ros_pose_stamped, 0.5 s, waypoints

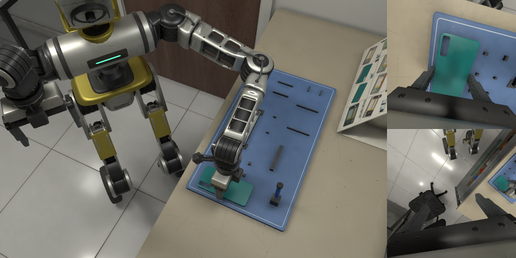R 359 -183 381, 0 0 -100, 0 100 0, 110. L 496 196 24, 0 0 -100, -63 77 0, 77. Base. Camera 910 -45 1059, -52 19 -83, 40 92 -4
right_pose: {position: {x: 0.3589, y: -0.1833, z: 0.3813}, orientation: {x: 0.000, y: 1.000, z: -0.001, w: 0.001}}
right_gripper: {position: 0.1100}
left_pose: {position: {x: 0.4957, y: 0.1961, z: 0.0241}, orientation: {x: 0.336, y: -0.942, z: 0.001, w: 0.000}}
left_gripper: {position: 0.0769}
base: {forward: 0.0000, left: 0.0000, turn_left: 0.000}

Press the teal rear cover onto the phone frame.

left_pose: {position: {x: 0.4863, y: 0.2044, z: 0.0417}, orientation: {x: 0.373, y: -0.928, z: 0.001, w: 0.000}}
left_gripper: {position: 0.0742}
base: {forward: -0.0001, left: 0.0000, turn_left: 0.000}
